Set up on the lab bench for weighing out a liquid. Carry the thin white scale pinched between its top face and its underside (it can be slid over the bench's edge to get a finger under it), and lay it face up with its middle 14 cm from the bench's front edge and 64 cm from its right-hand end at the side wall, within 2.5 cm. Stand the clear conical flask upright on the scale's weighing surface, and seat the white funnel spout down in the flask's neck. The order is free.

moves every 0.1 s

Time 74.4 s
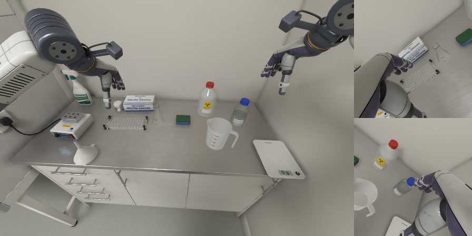C542 R577551349500600500505500600096t515488623i521606624m504606625r487607622l472604602e625550279 L446563347500600500495500400096t515512623i521394624m504394625r487393622l472396602e378552289

hold
B500505495
B500517483
B500533466
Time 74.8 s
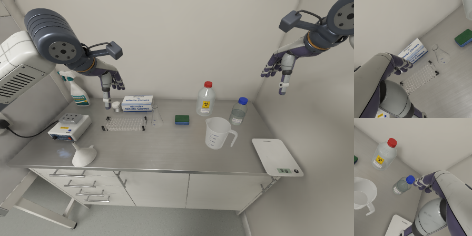C542 R577551349500600500505500600096t515488623i521606624m504606625r487607622l472604602e624550280 L445563347500600500495500400096t515512623i521394624m504394625r487393622l472396602e377552287

B499547451
B498556442
B496557441
B493552446
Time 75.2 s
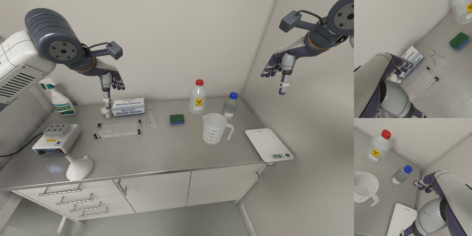C542 R577550349500600500505500600096t515488623i521606624m504606625r487607622l472604602e627550281 L446563347500600500495500400096t515512623i521394624m504394625r487393622l472396602e381552287

B493540458
B495525473
hold
hold
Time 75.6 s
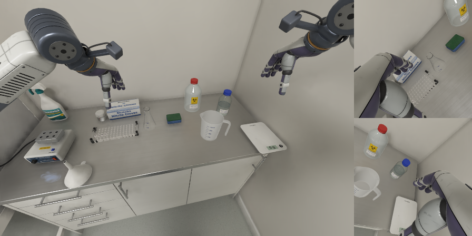C542 R577550349500600500505500600096t515488623i521606624m504606625r487607622l472604602e626550279 L446563348500600500495500400096t515512623i521394624m504394625r487393622l472396602e379552289

hold
hold
hold
hold
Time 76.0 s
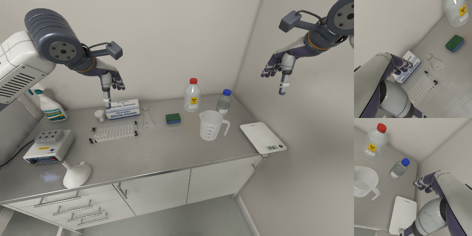C542 R577551349500600500505500600096t515488623i521606624m504606625r487607622l472604602e625550279 L446563347500600500495500400096t515512623i521394624m504394625r487393622l472396602e378552289

hold
hold
hold
hold
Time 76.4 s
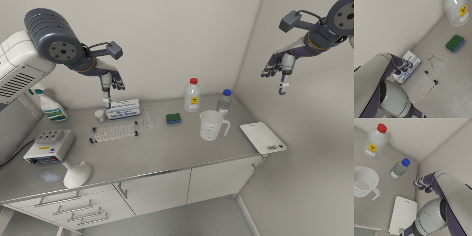C542 R577551349500600500505500600096t515488623i521606624m504606625r487607622l472604602e625550278 L446563347500600500495500400096t515512623i521394624m504394625r487393622l472396602e378552289

hold
Li499500500m500504500
Li498500500m500524497r500516501l500505502
Li496500500m501550480r500543492l502529507
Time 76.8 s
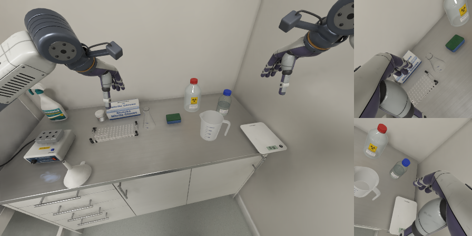C542 R577551349500600500505500600096t515488623i521606624m504606625r487607622l472604602e625550279 L446563347500600500495500400095t515512623i520394624m504410624r487403623l472399604e378552289

Li495500500m502555456r502562465l506558491
Lm502534457r503548448l507558463
Lm501513473l505533455
Ll501507467
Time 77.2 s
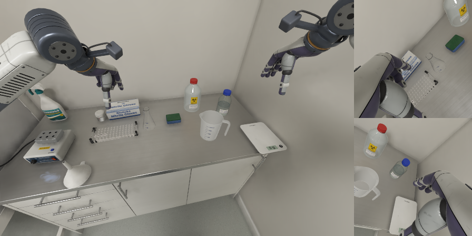C542 R577551349500600500505500600096t515488623i521606624m504606625r487607622l472604602e625550279 L446563347500600500495500400071t515512623i515396624m506456579r490460572l479462568e378552289

Lm500501495l500500489
Rt500503501i500497501m500496500r500497500l500498501 Lt500497501i500503501r500499495l500500495
R502503500500502502500t500512501i500488501m500488500r500488500l500491505 L500503503501499498500t500488501i500512501
R505507500500504504500m500488500r500488500l500492504 L498508507502497495500t500489501i500512501
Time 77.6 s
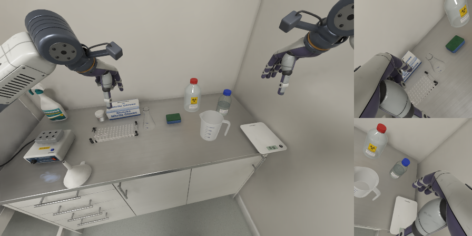C542 R577551349498600500507500600088t515495625i521597626m504599625r488599622l472599605e625550278 L446563348502600501496501400060t515505625i515405626m506456575r490460566l478461560e378552288

R510514500499509509500t500512500i500488500m500488500r500489500l501493503 L496516515505493490500t500487500i500511499
R515521501499513513500t500511500i500489500m500488500r500488500l501489503 L495524522508489485500t500489500i500509500
R520529501499518518500t500513500i500488500m500488500r500488500l500487502 L494532529510486480500t500497500i500502500
R523534500499521521500t500513500i500489500m500488500r500488500l499489500 L493537534511484477500t500492500i500508500m500500498r500500499l501500499
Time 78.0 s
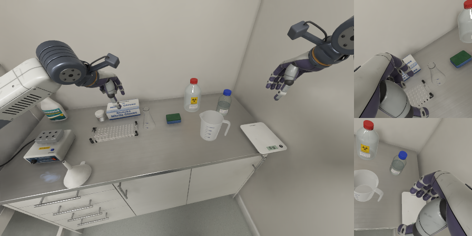C542 R583561350479598501526505596058t515510624i521583626m504584625r488584622l473583611e630556272 L445574358523596514513511401045t515495624i515414626m506456575r490459566l478461560e374559283

R525537500498522523500t500511500i500489500m500488500r500488500l499493499 L493540536512482475500t500499500i499500500m500500499r500501500l501500500
R525538500498523523500t500510500i500489500m500488500r500488500l500492499 L493541536513482475500t500493500i500505500r500500499l500500499
R525539499498523523500t500508500i500494500m500495500r500495500l500495500 L493541537513482475500t499500500i500501500m500500501r500500501l500500501
R525539499498523523500t500503500i500496500m500496500r500496500l500495500 L494542537513482475500t500495500i501507500m500501500r500500499l500500499
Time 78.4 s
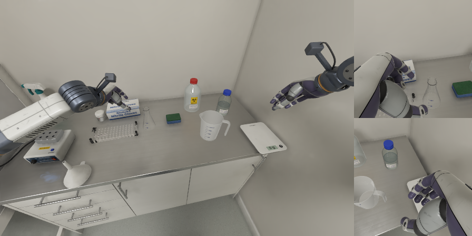C542 R591575350450586509551520584036t515522624i521572626m504572625r488573622l473574609e636561257 L443589374547580537542517411038t515490624i515418626m506456574r490460566l479461560e371570276

R525539499498524524500t500499500m500499500 L496543536513482474500t499500500i500499500m500500501r500500501l500500501e509536497
R524539499499524523500t500503499i500496499m500497499l500499500 L498544533513482474500t501500500e516543500
R524540498499523523500t500502500i500499500m500499500 L501548529513482474500t500501500e523553499
R524540498498523523500t500504500i500498500m500499500 L504550525512482475500e533563497
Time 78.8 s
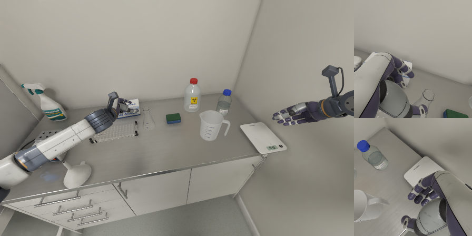C542 R600591350431567527565541564032t515523624i521569625m504570625r488571622l472573609e640561243 L442606387558552562567512427038t515489625i515417626m506456575r490460566l478461560e377587276

R524540498498523523500t500500501i500501500m500501500 L507548519511483477500e539564494
R523541497498523523500i500501500 L508544514510484480500e543560492
R523543495499523523500t500499500 L507534508508488484500
R523544494498524523500 L505524505506492489500
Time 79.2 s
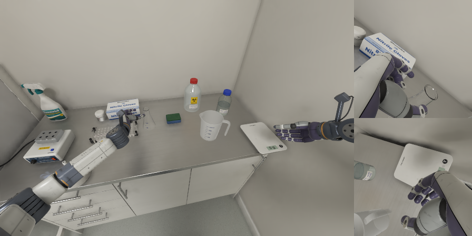C542 R609606350425544550565564541032t515523625i521570625m504571625r488571622l472573609e641559234 L445621393556529578581501441038t515489625i515417626m506456575r490460566l478461560e392609273

R521544494498523523500 L502511503503495495500
R521546494498523523500 L501506501501498498500
R521546494498523523500
R521546494498524523500
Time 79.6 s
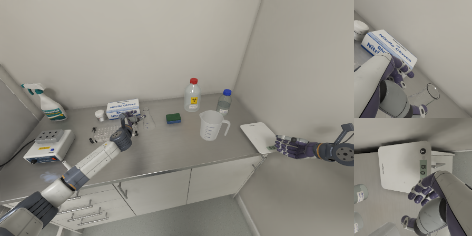C542 R617622348432525569553582522032t515523625i521570625m504571625r488571622l472573609e641560232 L445623394555526580582500443038t515489625i515417626m506456575r490460566l478461560e396614272

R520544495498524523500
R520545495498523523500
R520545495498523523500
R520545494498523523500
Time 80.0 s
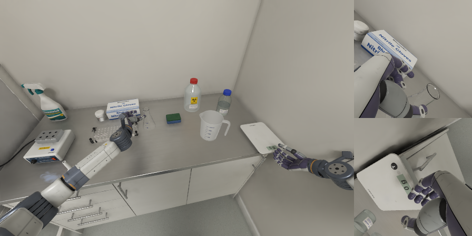C542 R627641347456507589525597505032t515523625i521570625m504571625r488571622l472573609e640568234 L445623394555526580582500443038t515489625i515417626m506456575r490460566l478461560e396614272

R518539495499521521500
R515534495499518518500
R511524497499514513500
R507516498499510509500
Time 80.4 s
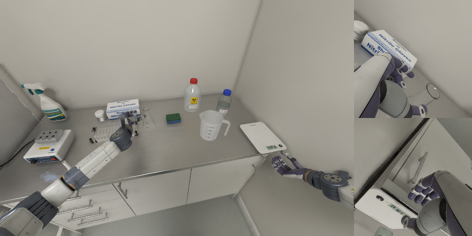C542 R633653346477500597503600500032t515523625i521570625m504571625r488571622l472573609e637580233 L445623394555526580582500443038t515489625i515417626m506456575r490460566l478461560e396614272

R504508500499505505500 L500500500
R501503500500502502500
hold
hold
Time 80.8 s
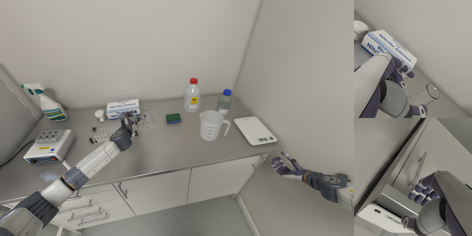C542 R634655346480500598500600500032t515523625i521570625m504571625r488571622l472573609e636582232 L445623394555526580582500443038t515489625i515417626m506456575r490460566l478461560e396614272

hold
hold
R499496500500497496500t500505500i500495500m500496500r500495500l500495500
R498491500500494491500m500491500
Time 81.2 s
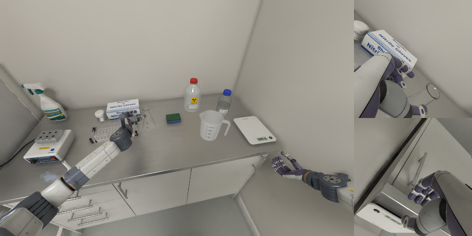C542 R634654346478500597503600500028t515525625i521568626m504569625r488568622l472570609e636581232 L445623394555526580582500443038t515489625i515417626m506456575r490460566l478461560e396614272

R496483500499489484500t500505500i500495500m500496500r500494500l500495500
R495477501499486479500t500505500i500495500m500495500r500495500l500495500
R496477501499487480500t500501500i500499500m500501500
R496481500500489483500t500505499i500497499m500498500
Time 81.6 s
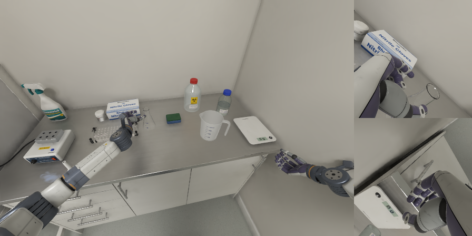C542 R632646346463509592528596502019t515530625i521563625m504564625r488563622l472565609e639570235 L445623394555526580582500443038t515489625i515417626m506456575r490460566l478461560e396614272

R496485499500490485500t500502500i500498500m500498500
R496485500500490485500t500505499i500497500m500499500
R496484502499489484500t501509498i500495499m500498500
R495483503499489482500t500499500i501500500m500499500
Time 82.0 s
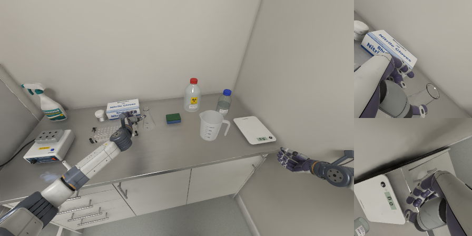C542 R630640346452518586547588508009t516537623i521559625m504562625r488562622l472564609e640563236 L445623394555526580582500443038t515489625i515417626m506456575r490460566l478461560e396614272

R496482505499489481500i500501500
R496482511500486478500t499495501
R495481517500483474500
R494481521499482472500
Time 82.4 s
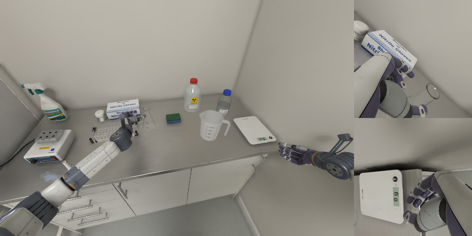C542 R627633350445536575570569519014t515532624i521561625m504561625r488562622l472564609e640561236 L445623394555526580582500443038t515489625i515417626m506456575r490460566l478461560e396614272

R494481522499482472500
R495481522499482472500
R494482522499482473500
R494483522499482473500
